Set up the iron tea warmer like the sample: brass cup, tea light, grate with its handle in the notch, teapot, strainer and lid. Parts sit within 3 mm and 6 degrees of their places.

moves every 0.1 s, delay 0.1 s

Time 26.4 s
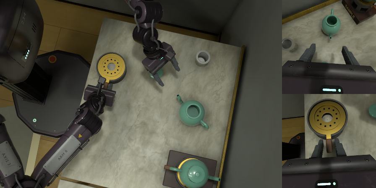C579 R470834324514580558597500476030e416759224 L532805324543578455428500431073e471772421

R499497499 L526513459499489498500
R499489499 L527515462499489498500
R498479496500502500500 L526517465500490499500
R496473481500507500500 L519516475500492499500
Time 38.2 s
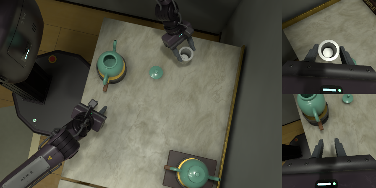C579 R467815300528581552588500452030e392742214 L550814349541578452423501436057e467767434

L447480493500518501500
L447480493500518501500
L446480493500518500500
L445482493500518500500
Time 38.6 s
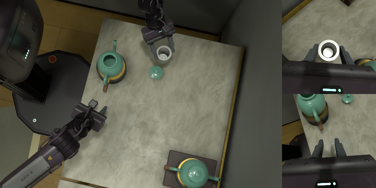C579 R467815299528581552588500452030e392742214 L525803346525578442408501462057e463763442

L445483494500518501500
L445483494499518501500
L445485494499518500500
L444487494500518500500e498488508
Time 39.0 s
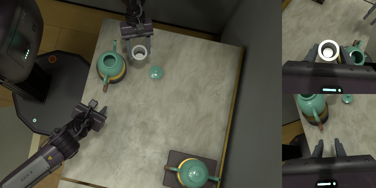C579 R467815299528581552588500452030e392742214 L501796344508578437401501487057e460760448

L444489494500517501500e500484508
L448493494500516501500e500487506
L461501495500513500500e500495502
L476507497500509500500
